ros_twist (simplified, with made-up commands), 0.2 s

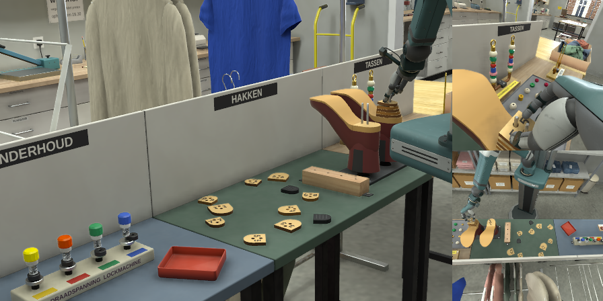R 677 -215 1036, 42 28 -86, 56 -83 0, 14, tips 16 27 124, 15 68 125, 7 43 74. Base. Camera -925 1005 1440, 89 -36 -28, -39 -92 -4

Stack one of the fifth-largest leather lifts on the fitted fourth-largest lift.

twist: {linear: {x: -0.002, y: -0.003, z: -0.027}, angular: {x: -0.01, y: 0.01, z: 0.00}}
gripper: {position: 0.017}
thumb: {thumb_x: -0.002, thumb_y: -0.006, thumb_z: -0.001}
index: {index_x: 0.000, index_y: 0.000, index_z: 0.000}
middle: {middle_x: 0.000, middle_y: 0.000, middle_z: 0.000}
cmd_vel: {linear: {x: 0.000, y: 0.000}, angular: {z: 0.00}}
